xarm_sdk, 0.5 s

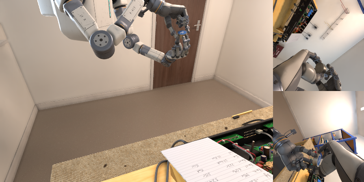R 485 30 400, 57 -12 -82, 52 82 24, 32, tips 15 14 124, 15 79 125, 6 43 73, -10 40 63, -21 39 58. L 488 29 386, 4 -31 95, -68 69 25, 31, tips 12 -23 124, 24 -69 125, 8 -71 125, -10 -43 56, -22 -42 50. Camera 632 -696 533, -39 76 -51, 89 45 -1
right.set_servo_cartesian([484.6, 30.5, 400.4, 163.5, 31.7, 138.6])
right.set_gripper_position(282)
right.move_thumb(14.9, 14.0, 124.0)
right.move_index(14.7, 78.6, 125.3)
right.move_middle(5.9, 43.2, 73.4)
right.move_ring(-9.9, 39.8, 63.3)
right.move_little(-21.2, 38.9, 57.7)
left.set_servo_cartesian([487.5, 29.4, 386.5, 14.6, -10.6, 41.9])
left.set_gripper_position(279)
left.move_thumb(11.8, -23.3, 124.2)
left.move_index(23.9, -68.9, 125.3)
left.move_middle(7.9, -70.7, 125.4)
left.move_ring(-10.1, -42.9, 55.8)
left.move_little(-22.3, -41.8, 50.3)

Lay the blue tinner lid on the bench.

right.set_servo_cartesian([485.2, 27.5, 405.9, 163.5, 31.8, 138.6])
right.set_gripper_position(277)
right.move_thumb(14.7, 14.1, 123.9)
right.move_index(14.7, 78.4, 125.2)
right.move_middle(5.7, 43.2, 74.0)
right.move_ring(-9.9, 39.8, 65.7)
right.move_little(-20.7, 39.4, 59.8)
left.set_servo_cartesian([487.4, 29.7, 386.8, 14.6, -10.6, 41.9])
left.set_gripper_position(145)
left.move_thumb(17.8, -51.3, 115.1)
left.move_index(21.4, -55.9, 121.9)
left.move_middle(7.0, -55.2, 119.4)
left.move_ring(-10.2, -43.0, 55.7)
left.move_little(-22.0, -41.8, 50.2)
